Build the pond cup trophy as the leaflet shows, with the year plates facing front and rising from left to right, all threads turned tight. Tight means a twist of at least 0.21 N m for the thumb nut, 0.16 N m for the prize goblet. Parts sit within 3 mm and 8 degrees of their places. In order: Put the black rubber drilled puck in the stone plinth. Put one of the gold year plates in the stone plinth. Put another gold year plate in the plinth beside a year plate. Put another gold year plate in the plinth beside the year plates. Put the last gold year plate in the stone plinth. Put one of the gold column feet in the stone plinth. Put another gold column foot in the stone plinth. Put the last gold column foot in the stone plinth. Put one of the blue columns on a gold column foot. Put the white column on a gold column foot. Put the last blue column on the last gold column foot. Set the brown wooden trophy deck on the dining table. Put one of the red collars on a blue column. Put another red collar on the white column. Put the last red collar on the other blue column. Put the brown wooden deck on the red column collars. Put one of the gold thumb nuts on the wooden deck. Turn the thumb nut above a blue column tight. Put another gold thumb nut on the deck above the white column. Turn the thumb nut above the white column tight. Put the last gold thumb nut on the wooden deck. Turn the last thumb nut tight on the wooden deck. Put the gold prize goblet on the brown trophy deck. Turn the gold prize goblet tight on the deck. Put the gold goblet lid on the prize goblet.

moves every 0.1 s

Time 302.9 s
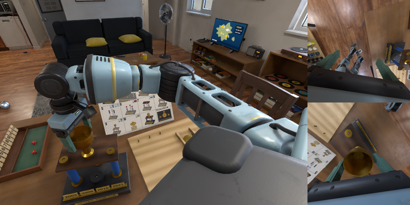C536 R441599333500600500492500400085e517552347 L413555224499600500508500600110e386523156 E454537

hold
hold
R500501500499500500500
R500501500499500500494
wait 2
R500501499500523500500
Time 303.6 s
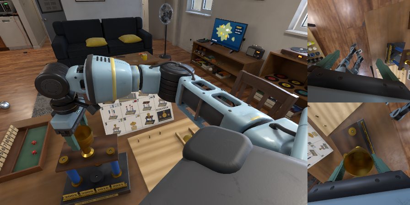C536 R441599333500600499503499400075e517552347 L413555224499600500508500600110e386523156 E454537

R500501499500546500500
R500501499500555500500e500500501
R500501499500556500500
R500501499500556500500
R500501499500556500500
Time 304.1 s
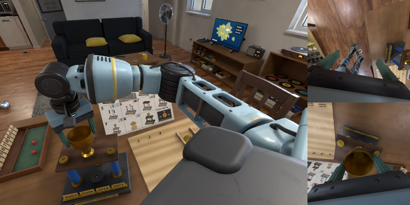C536 R441599333500600499420500440075e517552346 L413555224499600500508500600110e386523156 E454537

R500501499500556500500e500500499
R500501499500556500500
R500501499500556500500
R499501499500556500500
R499501499500555500500e499501500
